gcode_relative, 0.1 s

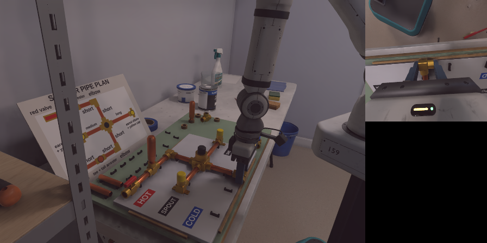R 355 -183 70, 0 0 -100, 85 52 0, 37. Base. Camera 832 246 509, -49 -77 -40, -85 52 3

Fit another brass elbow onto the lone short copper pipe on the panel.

G91 G1 X1.3 Y-1.6 Z-0.9 A0.0 B0.0 C0.0 S0.0
